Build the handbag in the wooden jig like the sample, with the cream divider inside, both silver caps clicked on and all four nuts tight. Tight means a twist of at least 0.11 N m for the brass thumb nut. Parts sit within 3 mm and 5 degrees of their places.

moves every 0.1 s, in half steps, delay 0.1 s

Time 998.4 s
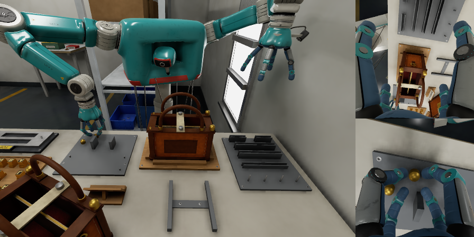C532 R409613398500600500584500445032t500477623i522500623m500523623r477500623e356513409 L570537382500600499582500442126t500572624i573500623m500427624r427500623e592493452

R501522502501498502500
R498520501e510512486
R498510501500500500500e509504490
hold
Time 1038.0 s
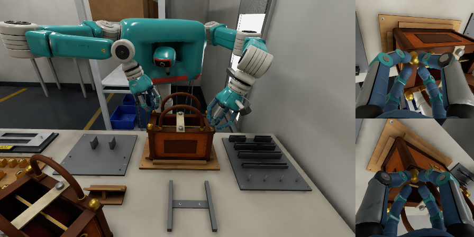C532 R475577389535594500593465493019t500484623i516500623m500516623r484500623e384520386 L531576364463593500450480416018t500516623i516500623m500484623r484500623e569524435

R501498502460398500500e502490499 L501496502539396501500e505498502
R499498503461398499500 L501498502540398500500
R499496503461398499500 L501498502540398500500
R499498503461398499500 L498496501540398500500
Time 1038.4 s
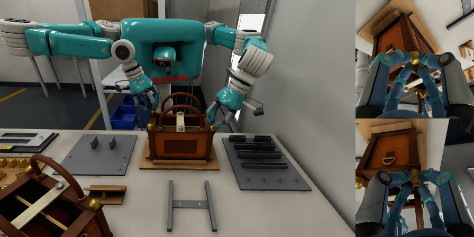C532 R475577389535594500567474569019t500484623i516500623m500516623r484500623e385519386 L531576364463593500525509404018t500516623i516500623m500484623r484500623e570523435

R501498502460398500500 L499496503539398501500
R501498502460398500500 L499498503539398501500
R499496503461398499500 L501498502540398500500
R498496501461398499500e498490501 L499498503540398500500e497498497
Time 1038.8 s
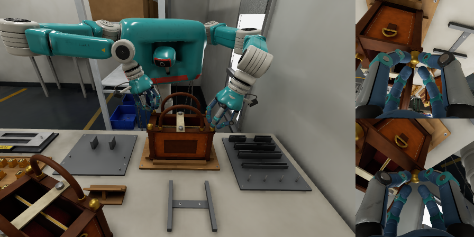C532 R475577389535594500497501600019t500484623i516500623m500516623r484500623e385518385 L531576364463593499583533455018t500516623i516500623m500484623r484500623e570522435

R498498501461398498500 L499498503540398500500e498488501
R499498503461398499500 L501496502539398501500
R499498503460398500500 L501494502539398501500
R501500502463404499500t500504500i495500500m500496500r504500500 L499500503536406499500t500496500i496500500m500504500r504500500
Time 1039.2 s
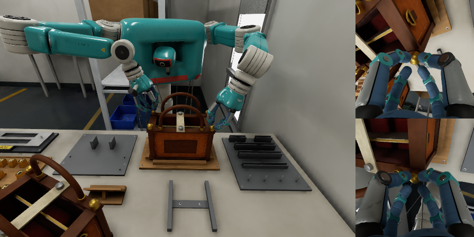C532 R475577389535594500429527565019t500484623i516500623m500516623r484500623e385517386 L531576364463593499587534537018t500516623i516500623m500484623r484500623e570519435

R505508502478440500500t500505500m500495500r505500500 L494510502523442500500t500495500m500505500r505500500
R507518502494486500500t500505500i494500500m500495500 L490518502506486500500t500495500i495500500
R504514500515540499500t500505500i494500500m500494500r505500500 L492512501485540499500t500495500i495500500m500505500r505500500
R503504501532582499500t500501500i497500499m500497499r502500499 L494506502468582499500t500498499i498500499m500502499r502500499
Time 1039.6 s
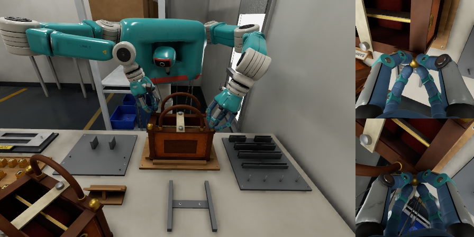C532 R476579389535594500409534523012t500488623i513500624m500513624r487500623e386518385 L530578364464593499562525575011t500512623i513500623m500487623r488500623e569520434

R503506501539600501500t500504497i490500494m500490494r509500495e501506497 L494508502462600501500t500494496i492500495m500509495r509500495
R503506501541604502500t500505497i489500494m500488493r510500494 L494508502462606501500r510500494
R501506502543604501500i490500495 L494506502460606500500i493500497
R501506502542606499500i491500496r507500497 L494506502460606500500t500495498i494500498
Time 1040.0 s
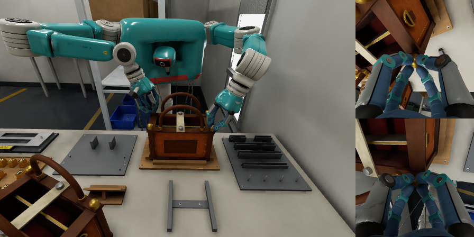C532 R476579389535594500455517587010t500490622i512500623m500513623r489500622e386519385 L530578364463593499593537501009t500511622i511500622m500489623r488500623e569522434

R503506501540604500500t500503498 L494506502460604500500
R503506501541604502500 L494506502460604500500
R503506501543606501500e504510499 L496508501459606498500m500506497r506500497
R503506501540604500500t500502499i490501495m500492496r506501497 L496508501461606498500
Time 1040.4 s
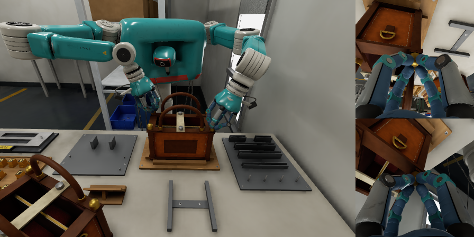C532 R476579389535594500530489595007t500491621i512500623m500511622r490500622e385521385 L530578364463593499564524427009t500512623i511500622m500490622r490500622e569523434

R503508501540604500500 L496508501461606499500
R503508501542604499500 L496508501460604500500
R502508499543606501500e504510499 L496508501460606500500
R502508499541604502500e506508498 L496510501460604500500i493500497
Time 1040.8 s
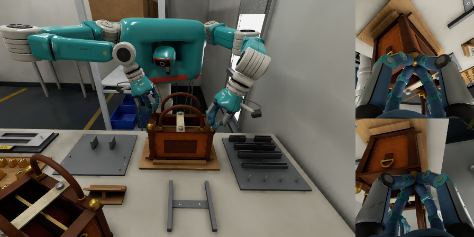C532 R476579389536593499582469549006t500490621i511500623m500510622r490500622e385523385 L530577364464593499501500400008t500512623i511500622m500490621r491500621e569524434

R503508501541604502500e506512498 L496510500460604500500
R503508501542604499500m501495498e500514500 L496510500461604499500r504500498
R503510501542604499500e502516499 L496510500460606500500
R503510501543604501500e504516499 L496510500460606500500
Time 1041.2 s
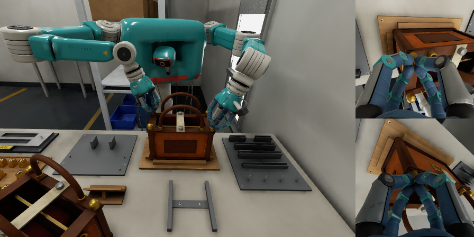C532 R476579389536593499588466468004t500490621i510500622m500508621r490500622e385523385 L530577365464593499432473432005t500509622i512500622m500491621r492500621e569525435

R503510501543606501500e502516499 L494512500460606500500
R503510501542604499500t500504499i493500497m500496498e500512500 L493512498460604500500
R503512501542604499500 L494512500460606500500i494500497
R503512503542604499500t500503499i494500497 L494512500461606499500
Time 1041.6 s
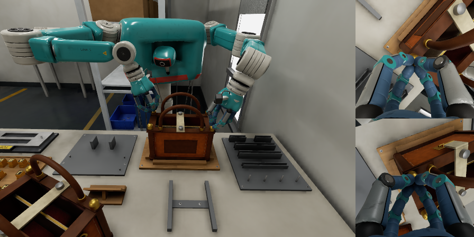C532 R476578389535594499537485408003t500491621i509500622m500507621r490500621e385525385 L531577364464593499407464509004t500508621i511500622m500490621r492500620e570526435

R503512503542606499500 L494512500461606499500
R503512503543604501500 L492512501460606500500m500506498
R505512502543604501500 L492512501460606500500
R505512502540598500500 L492512501464598501500
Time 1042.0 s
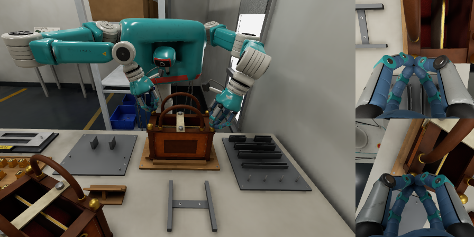C532 R476578389535594499461514409002t500491622i508500622m500506619r490500622e385527386 L531577364464593499443479580004t500508621i510500622m500490621r493500619e569527435

R505510502525560499500 L492512501479562501500
R506510504510522498500 L492512501492524501500
hold
R506510504502502499500m500498500
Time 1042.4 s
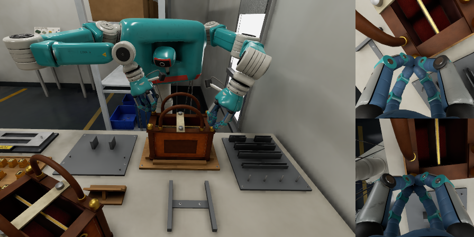C532 R476578389535594500426528439001t500492621i508500621m500506619r489500622e385529386 L531577364464593499485495599004t500508621i509500621m500490622r494500619e569527435

hold
R506508504 L492510501t500499499
R501500504t500500499i498500499m500501501r504500498 L496500501t500501500i499500499m500503498r499500502
R497490503500494500500t500495501i504500501m500506503r499500500 L501492502503496501500t500505501i503500500m500497500r494500503
R497488503485458499500t500492502i508500502m500510504r495500501e498484501 L501490502517460500500t500508502i507500502m500494501r491500504
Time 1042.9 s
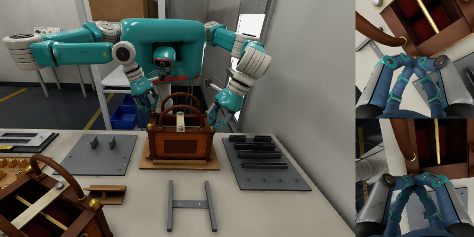C532 R476578389535594500425528440001t500492621i508500622m500506619r490500622e385529386 L531577364464593499485495599004t500508621i509500621m500491622r494500619e570527435

R499492503468420499500r493500502 L501492502532420501500i507500502m500493502r491500503
R499496503461402499500 L499496503537402501500r494500502
R498498501461396499500 L501498502539398501500
R500498500461398499500r499500500 L501498502540398500500
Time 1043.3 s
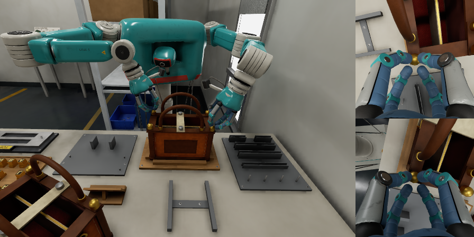C532 R475577389535594500466513407017t500484623i515500623m500515623r485500623e384526386 L531576364463593499440477576017t500516623i515500623m500485623r485500623e570526435

R499498503461398499500 L499496503540396500500
R499496503460398500500 L499496503539398501500
R501496502460398500500e497488499 L501498502539398501500
R501498502461396499500 L498498501540398500500
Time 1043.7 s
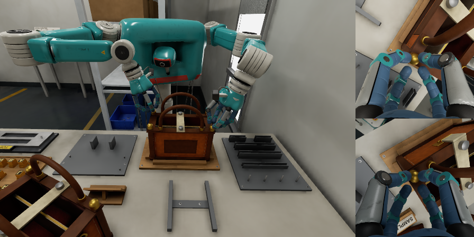C532 R475577389535594500541484410018t500484623i516500624m500516623r484500623e384525386 L531576364463593500407463504018t500516623i516500623m500484623r484500623e570525435

R498500501461398499500 L498496501540398500500
R498498501461398499500 L499498503539398501500
R499496503460398500500 L501498502539398501500
R501498502460398500500 L501498502540398500500
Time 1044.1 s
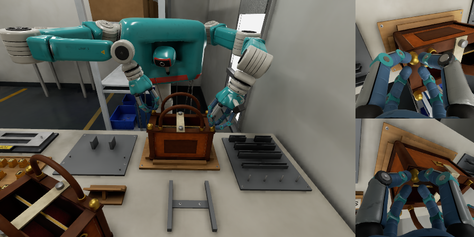C532 R475577389535594500590466472018t500484623i516500624m500516623r484500623e384524386 L531576364463593500435474429018t500516623i516500623m500484623r484500623e570524435

R499500503463404499500t500504500i495500500m500496500r504500500 L498498501538404499500t500496500i496500500m500505500r504500500
R503510501478440500500t500505500i494500500m500495500r505500500 L494508502523440500500t500495500i495500500r505500500
R507518502494486500500t500505500m500495500 L493518503504486500500m500506500
R507512502515540501500t500505500i494500499m500494500r505500500e509510496 L494514502483540500500t500495500i495500500m500506500r505500500
